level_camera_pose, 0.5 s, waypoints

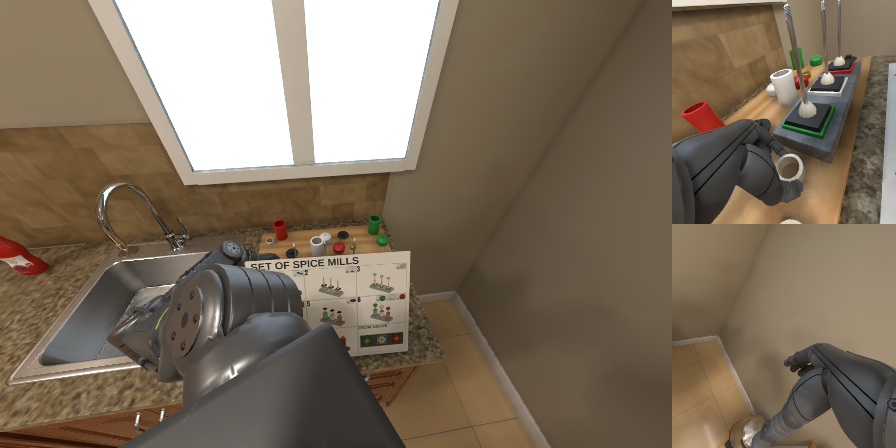R 426 145 -54, 0 100 0, 85 0 53, 81, tips 13 -10 103, 18 89 104, 3 90 105, -11 90 102, -24 88 86. L -211 677 487, 34 92 -20, -50 0 -86, 18, tips 13 -17 104, 13 -59 105, 5 -37 56, -8 -34 50, -18 -33 45. Base. Head 58 42. Camera 1618, 0 67 75, 100 0 0
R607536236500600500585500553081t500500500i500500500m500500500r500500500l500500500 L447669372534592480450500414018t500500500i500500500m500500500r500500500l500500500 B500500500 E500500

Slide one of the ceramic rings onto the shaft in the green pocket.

L447660372533592480448500414004t501485497i501513496m500499497r500498497l500499498 E498500
